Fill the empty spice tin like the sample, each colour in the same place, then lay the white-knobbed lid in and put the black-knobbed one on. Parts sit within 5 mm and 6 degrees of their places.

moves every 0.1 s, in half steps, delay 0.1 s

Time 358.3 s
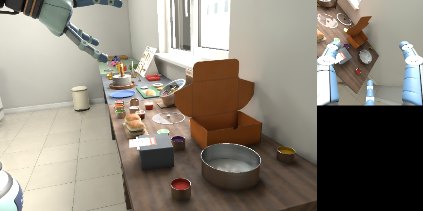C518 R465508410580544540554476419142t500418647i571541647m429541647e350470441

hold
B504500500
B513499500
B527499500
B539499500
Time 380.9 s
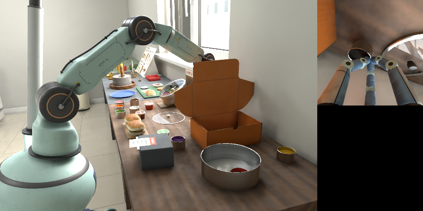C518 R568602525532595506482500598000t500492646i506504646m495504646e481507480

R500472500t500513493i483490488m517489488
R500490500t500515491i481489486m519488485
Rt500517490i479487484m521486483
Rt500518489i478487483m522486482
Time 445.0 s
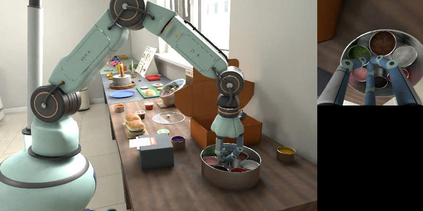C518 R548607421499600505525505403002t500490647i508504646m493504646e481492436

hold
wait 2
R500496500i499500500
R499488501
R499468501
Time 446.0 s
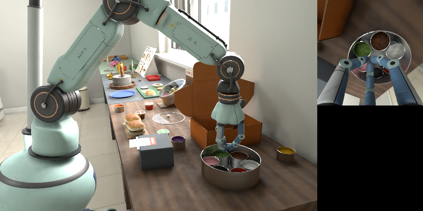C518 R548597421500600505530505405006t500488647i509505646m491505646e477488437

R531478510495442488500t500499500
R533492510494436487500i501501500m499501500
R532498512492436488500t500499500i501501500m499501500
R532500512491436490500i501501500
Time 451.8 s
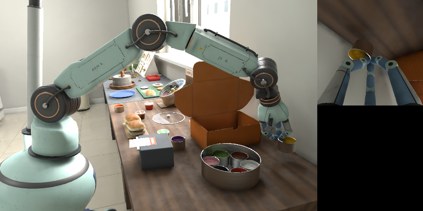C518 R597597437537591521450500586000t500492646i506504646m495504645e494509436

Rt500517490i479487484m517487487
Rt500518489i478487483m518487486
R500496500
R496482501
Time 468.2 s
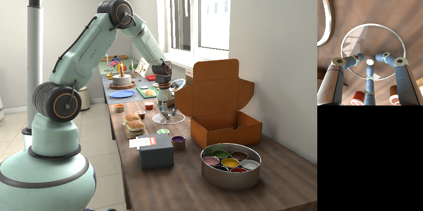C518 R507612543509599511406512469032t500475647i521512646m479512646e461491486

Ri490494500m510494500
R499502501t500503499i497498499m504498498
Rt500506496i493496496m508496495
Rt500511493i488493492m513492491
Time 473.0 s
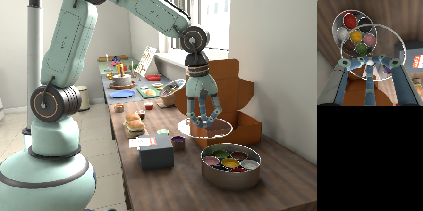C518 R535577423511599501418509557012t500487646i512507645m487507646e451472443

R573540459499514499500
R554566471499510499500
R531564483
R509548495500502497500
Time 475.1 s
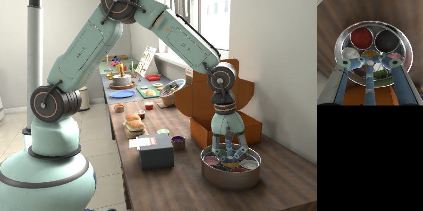C518 R550603414513599498424511565012t500487646i512507645m487507646e476488436

hold
Rt500506497i493496496m508496496
Rt500499500i499500500m501500500
Rt500498500i502501500m498501500
Rt500496500i504502500m497502500
Rt500496500m497502500
Rt500497500
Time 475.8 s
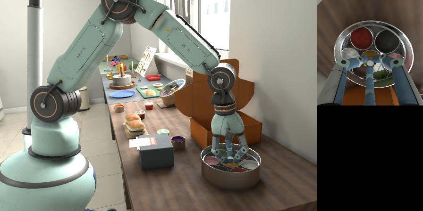C518 R550603414513599498424511565017t500484646i514508644m484508646e476488436

Ri504502501m497502500
Ri504503502
R499490501
R499466501i504503502m498501501
R490446509501500499500t500498500i501501501m500500501
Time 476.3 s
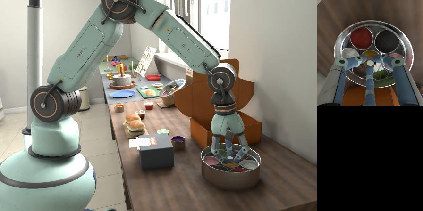C518 R550603414513599498424511565023t500482646i517510645m482510645e476487436

R474438525503500497500
R456450547503500495500t500497500i500500501
R438468566505500493500m500501500
R426482576505500493500i501500500
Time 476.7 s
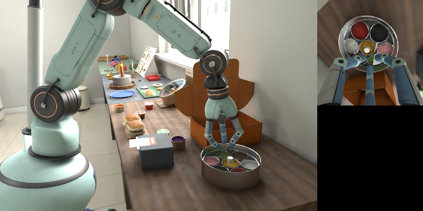C518 R545591419515599499425512565025t500480646i518511646m481510646e466480440

R424488581505498493500t500499501
R426490579505498493500m499501500
R426490579507500493500i501501500
R424488581507500493500
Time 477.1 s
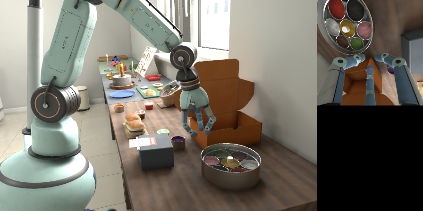C518 R529588436521598502425515565027t500478647i519511646m481511646e449471446

R426488579505498493500
R424488581505498493500t500499500
R426490582507500493500
R434490585509500495500
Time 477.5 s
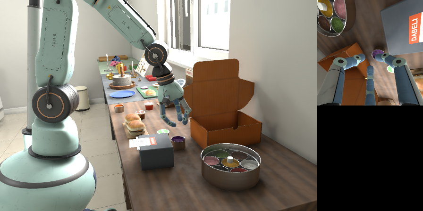C518 R514585452526596505426517565029t500478647i519511647m481512646e430466449

R444492593509498498500
R456496598508498500500i501500500m499500500
R469498603508498503500
R484498608510498505500
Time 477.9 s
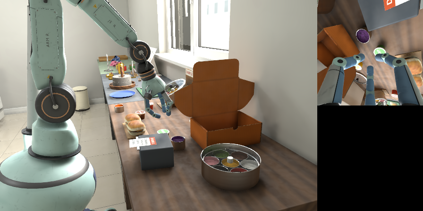C518 R500583474530595511426516565029t500477647i520511647m480512646e420465445

R498500612511498506500
R512500610510498505500t500499500
R528502609507498505500
R544504603505496503500
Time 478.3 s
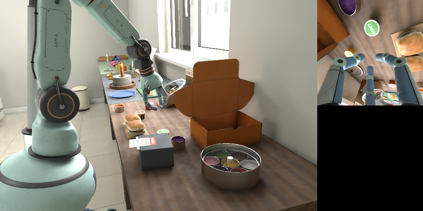C518 R498583497527595518425509565030t500477647i520511647m480512646e428466447

R560508594503492500500
R573510585500488497500i501501500m499501500
R583512576499486496500
R588512569499486496500
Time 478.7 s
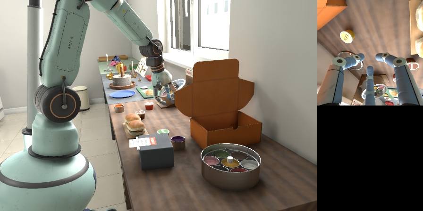C518 R509584518525595520421508561031t500476647i520512647m480512646e442471459

R591514566499484496500
R593514565498484494500t500499500
R593514565496486496500
R591516566496486496500
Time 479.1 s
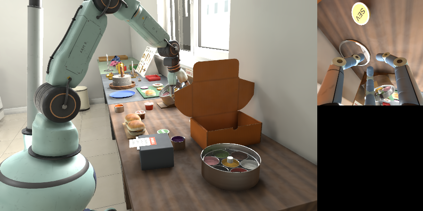C518 R528587532525594521415511552033t500476647i521512647m479512647e456481471

R590516565498484494500
R582522559498486494500i501500500m499500500
R571536549498488494500
R549546534499492496500
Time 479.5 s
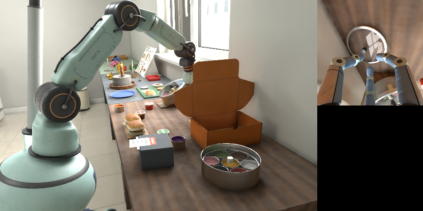C518 R546591546526594521410515542033t500475647i521512647m479512647e470495482

R523548514
R507536502
R501518499
hold
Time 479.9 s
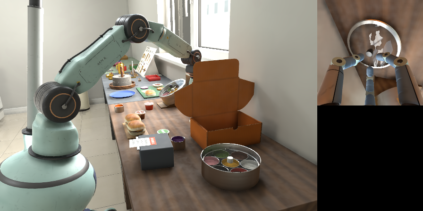C518 R553600551526594521409517538034t500475647i522512647m478512647e475505487

hold
R508520503
R514540506
R515546508
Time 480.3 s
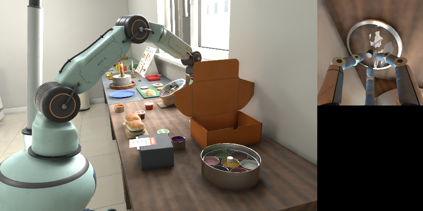C518 R553602551527594521409517538034t500475647i522512647m478512647e476506487

R512536508
R507520505
hold
Ri502502501
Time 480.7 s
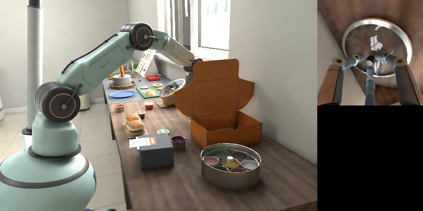C518 R556609553526594521409517538033t500475647i521511646m478512647e479512489

R500504500t500507500i497499501m505497500
Rt500513500i492495501m510494500
Ri492495501m511494500
Rt500506500i497498501m505497500
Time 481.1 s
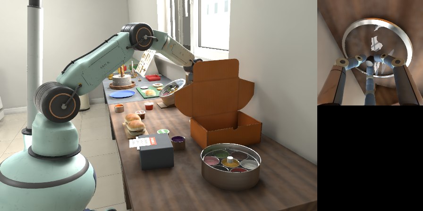C518 R556609553527594521409517538020t500483647i516509646m483509647e479512489

Rt500504498i498499499m504498498
Rt500509495i492495495m510494494
R501502501t500514493i486492492m515491491
R500488500t500515492i485491491m517490490
R500472500i485491491
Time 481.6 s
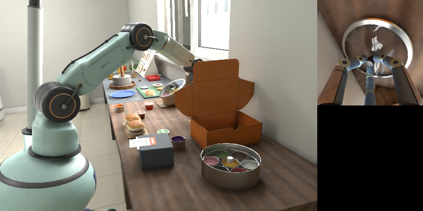C518 R556609553527594521409517538017t500484647i514509646m485509647e479512489

R500456500
R500448500
R500456500
R500468500
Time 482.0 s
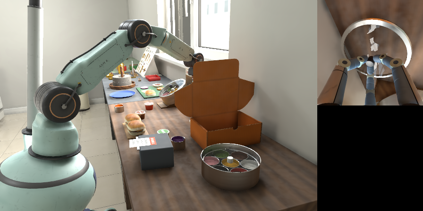C518 R556601553527594521409517538016t500485647i515509646m486509647e478509488

R500484500
R500494500
hold
hold
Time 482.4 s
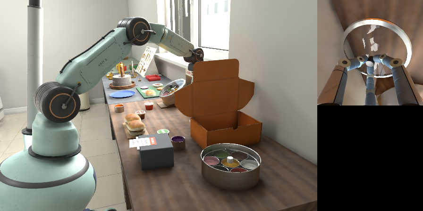C518 R556597553527594521409517538016t500485647i515509646m486509647e477507487

R500476500
R495452497
R467448475500506500500
R441462451500514500500
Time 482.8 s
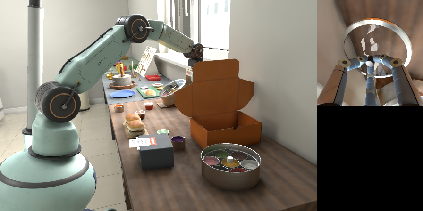C518 R556592553527594521409517538016t500485647i515509646m486509647e475505486

R424470439500520500500i484491490m515488490
R417478434499522501500
R416482433498522504500
R416482430498522504500
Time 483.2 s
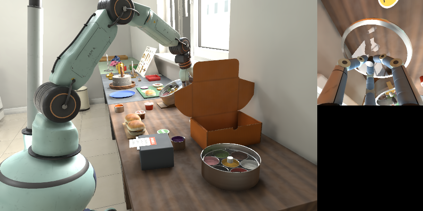C518 R539585539530594517416517552016t500485647i514508646m485509646e463488478

R416482430499522501500
R415480431499522501500
R416482433500520503500
R418482431498522504500
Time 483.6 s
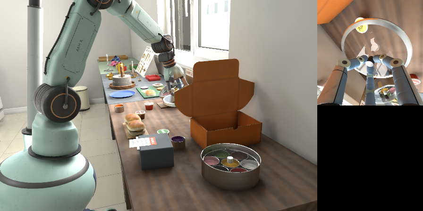C518 R520581524531594513425516564016t500485647i514508646m485509646e450476467

R416482430497522503500
R418482431499522501500
R418480431500522503500
R419482433498522504500
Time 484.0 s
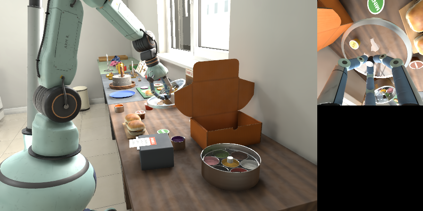C518 R503577508532594508436516576016t500485647i514508646m485509646e435468454

R421482426498524504500
R428484419499526501500
R450488411499530501500
R473492401500534503500
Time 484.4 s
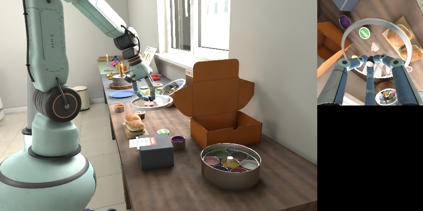C518 R488574494532595503449515585016t500485647i514508646m485509646e420465439

R503496398500528503500t500513494
R526498397499520501500
R543498398499514501500
R550500402
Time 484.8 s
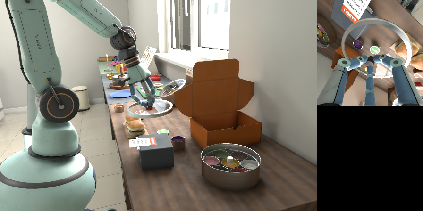C518 R488573469531595497467514594016t500485647i514508646m485509646e407465434

R558502406499502501500
R566502409
R573506414
R577510418499500501500
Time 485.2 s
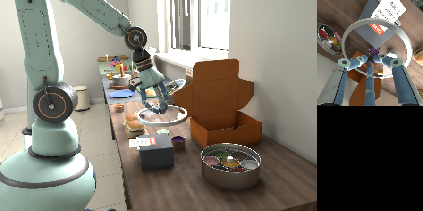C518 R501573450529595496469513594016t500485647i514508646m485509646e409465445

R581512423
R585514427
R588516427
R586518429
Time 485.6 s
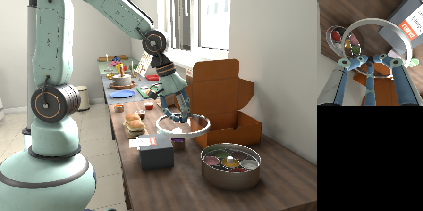C518 R518576433528596496469513594016t500485647i514508646m485508646e427466449

R588520430500500500500
R589524437
R588534446
R585540457
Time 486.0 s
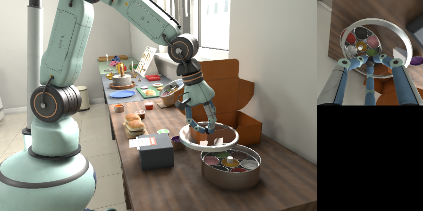C518 R536581419528596497469512594016t500485647i514508646m485508646e448471444

R567536473500500500500
R546526486
R523514493
hold
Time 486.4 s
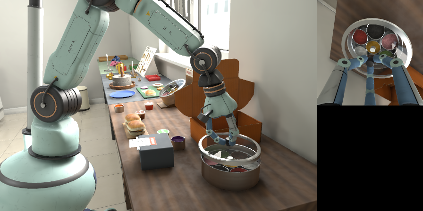C518 R549588414527596497469512594016t500485647i514508646m485508646e463478439

hold
hold
R500510500497500497500
R500520500493500495500i485490491m515489491
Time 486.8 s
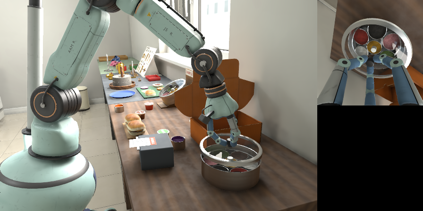C518 R549589414528596496469513594016t500485647i514508646m485508646e464478439

R500522500
R501518499
R501518499
R500520500
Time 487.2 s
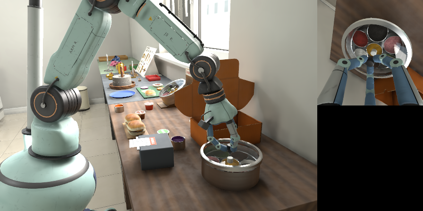C518 R549593414530595494469516594016t500485647i514508646m485508646e465479439

R499520501
R500518500
R500514500
hold
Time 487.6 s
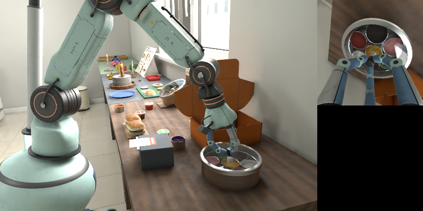C518 R549597414530595494469516594016t500485647i514508646m485508646e467481439

hold
Rt501510495i488493493m511492493
Rt500503498i496497498m504497498
Rt500499500i501500500m499500500
Rt500497500i503502500m497502500
Rt500495500i505503500m496503500
Rt500493500i507504501m495503500
Rt500495500i509505502m497502500
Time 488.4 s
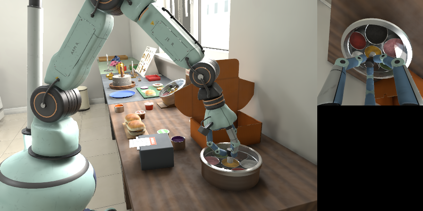C518 R549597414530595494469516594023t500480647i515509644m482510646e467481439

Ri509506503m499501500
R500500500t500498499i512507503m498501500
R500484500i513508503
R497468500t500496500i515509503m496502500
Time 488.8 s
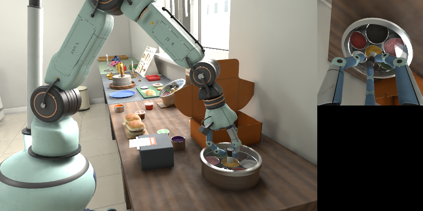C518 R549597414530595494469516594031t500476647i520512645m479512646e467481438

R497456500i507504501
R496454501t500495500i499500500m496503500
R496458501500500503500t500496500i496498500m497502500
R493460501t500495500i498499500m495503500
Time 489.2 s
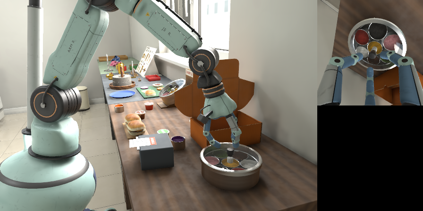C518 R549587414529595494469516594045t500471647i530517647m475514646e463478440

R491462502t500496500
R489464502501500501500t500495500i503502500m495503500
R489466502
R489466502501500504500t500495500i505503500m495502500
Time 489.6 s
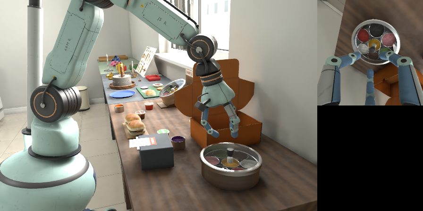C518 R546579415528596494469515594052t500466647i529517647m470517647e458475441

R489466502
R490466501t500495500i505502500m496502500
R490466501501500501500
R490470501
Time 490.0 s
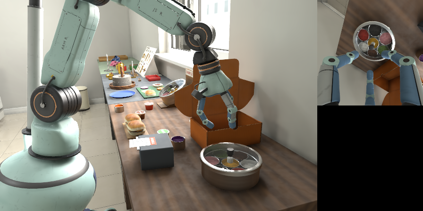C518 R544573415527596494469514594061t500461647i533520647m466519647e453473442

R494482502m499501500
hold
hold
hold
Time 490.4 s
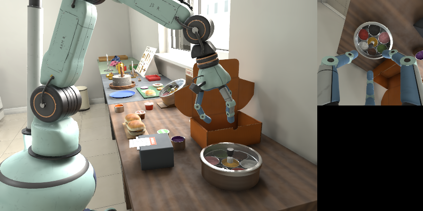C518 R543569415526596495469513594065t500459647i536520647m465520647e451472442

hold
hold
hold
hold
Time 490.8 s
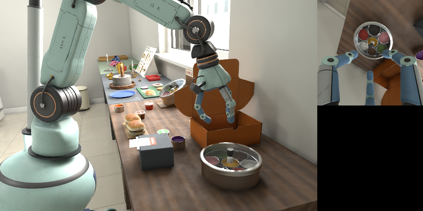C518 R543569415526596495469513594065t500459647i536520647m465520647e451472442

hold
hold
hold
hold
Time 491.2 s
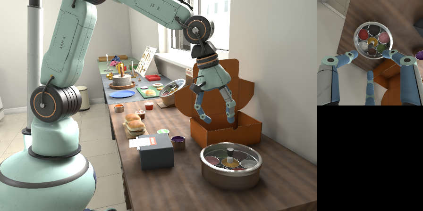C518 R543569415526596495469513594065t500459647i536520647m465520647e451472442

done
